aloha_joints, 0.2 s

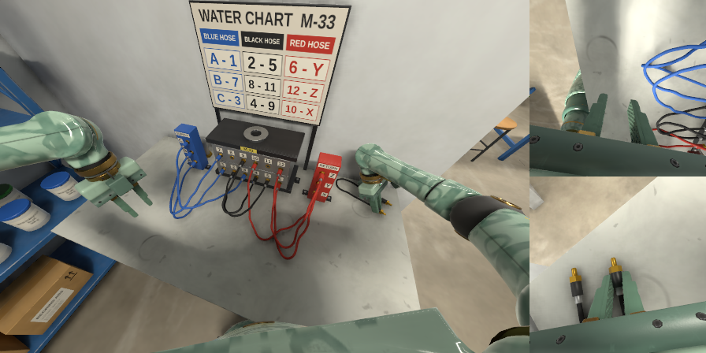R joints 54 44 -60 65 104 -136 -150, 431 -458 20, -43 -31 -85, -59 81 0, 14. L joints 107 61 -111 109 129 -92 122, 420 284 183, -12 -14 -98, 77 -64 0, 30. Torso joints 364. Base. Camera 135 -9 579, 66 -8 -75, -12 -99 0
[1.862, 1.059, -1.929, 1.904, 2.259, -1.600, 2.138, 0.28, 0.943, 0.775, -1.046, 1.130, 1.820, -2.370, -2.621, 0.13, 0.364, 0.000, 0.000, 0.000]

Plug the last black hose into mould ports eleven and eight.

[1.871, 1.068, -1.921, 1.906, 2.283, -1.607, 2.131, 0.28, 1.020, 0.838, -1.103, 1.226, 2.079, -2.489, -2.325, 0.00, 0.365, 0.000, 0.000, 0.000]
